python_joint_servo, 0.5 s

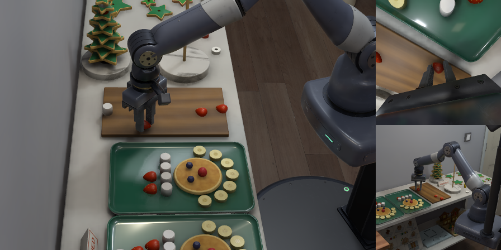R joints 6 55 61 0 64 -127, 626 -63 37, -1 0 -100, 87 50 0, 27. Torso joints 505. Base. Camera 987 1022 1081, -30 -68 -68, -93 36 5
arm.servo_j([0.112, 0.955, 1.068, 0.003, 1.123, -2.210])
arm.gripper.move(0.027)
torso.move(0.505)
base.move(0.000, 0.000, 0.000)

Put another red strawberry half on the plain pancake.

arm.servo_j([0.089, 0.910, 1.031, 0.004, 1.205, -1.796])
arm.gripper.move(0.026)
